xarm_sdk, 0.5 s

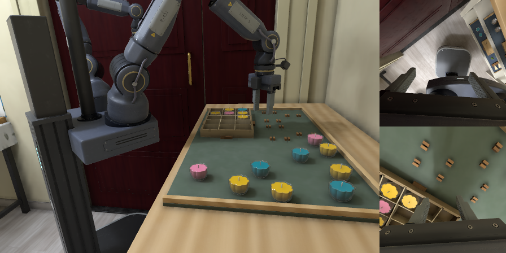R 431 -449 938, 0 0 -100, -21 -98 0, 55. L 308 163 1097, 0 0 -100, 0 -100 0, 110. Base. Camera -286 -938 1166, 59 74 -32, 77 -63 -5
right.set_servo_cartesian([430.9, -449.0, 937.8, -179.8, -0.1, -12.4])
right.set_gripper_position(426)
left.set_servo_cartesian([307.6, 162.6, 1096.6, -180.0, 0.1, 0.0])
left.set_gripper_position(850)
base.move(0.0, 0.0, 0.0)

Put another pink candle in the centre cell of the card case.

right.set_servo_cartesian([424.1, -585.7, 929.6, -180.2, 0.0, -23.0])
left.set_servo_cartesian([307.6, 162.2, 1096.7, -180.0, 0.1, 0.0])
base.move(0.0, 0.1, 0.0)
